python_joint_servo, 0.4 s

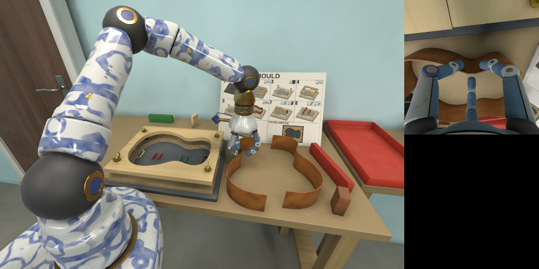R joints -5 48 -60 100 47 61 -36, 441 -282 66, 0 0 -100, 81 -58 0, 35, tips 0 -25 146, 22 13 146, -23 13 146. Torso joints 500. Base. Camera -117 -280 463, 84 20 -51, 21 -98 -4
arm.servo_j([-0.079, 0.835, -1.039, 1.743, 0.816, 1.066, -0.626])
arm.gripper.move(0.035)
arm.move_thumb(0.000, -0.025, 0.146)
arm.move_index(0.022, 0.013, 0.146)
arm.move_middle(-0.023, 0.013, 0.146)
torso.move(0.500)
base.move(0.000, 0.000, 0.000)

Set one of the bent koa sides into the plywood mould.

arm.gripper.move(0.029)
arm.move_thumb(0.000, -0.026, 0.146)
arm.move_index(0.022, 0.013, 0.147)
arm.move_middle(-0.012, 0.007, 0.147)
